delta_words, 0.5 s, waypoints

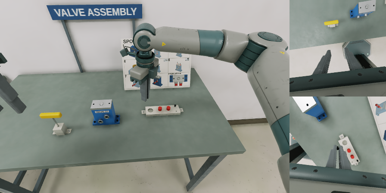R 3 417 438, 1 100 0, 55 0 84, 9. L -355 263 234, 0 100 0, 100 0 8, 48. Camera 559, 0 69 73, 100 0 0

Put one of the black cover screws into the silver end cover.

R left 144 up 47 near 22 ccw 7 close 9 L right 0
